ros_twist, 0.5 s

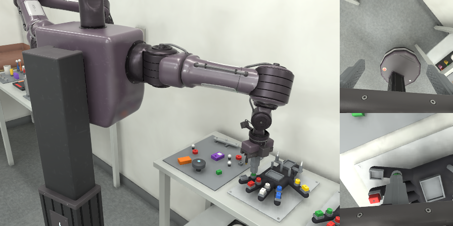R 343 -457 76, 0 0 -100, 85 -53 0, 0. L 424 286 314, 0 0 -100, 39 -92 0, 110. Base. Camera -679 -684 747, 79 45 -41, 50 -87 1

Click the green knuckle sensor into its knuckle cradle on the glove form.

right_twist: {linear: {x: 0.003, y: 0.035, z: 0.045}, angular: {x: 0.00, y: 0.00, z: 0.00}}
right_gripper: {position: 0.000}
left_twist: {linear: {x: 0.000, y: -0.001, z: 0.000}, angular: {x: 0.00, y: 0.00, z: 0.00}}
left_gripper: {position: 0.110}
cmd_vel: {linear: {x: 0.000, y: 0.000}, angular: {z: 0.002}}
